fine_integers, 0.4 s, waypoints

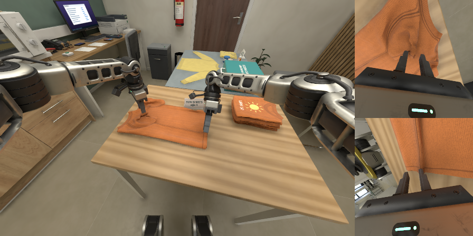R 447 -124 51, -60 14 -79, 77 -17 -61, 26. L 570 179 61, 0 0 -100, 85 53 0, 30. Base. Head 0 46. Camera 121 0 453, 70 0 -72, 0 -100 0
44685,-12406,5119,-20062,-16049,5465,2590,57014,17940,6106,-15149,-27492,-51,3034,0,0,0,16,7985

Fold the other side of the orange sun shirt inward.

48095,-13733,12756,-22575,-18119,2596,2590,57317,17845,15434,-20705,-23606,-20,3034,0,-1,0,5,7961
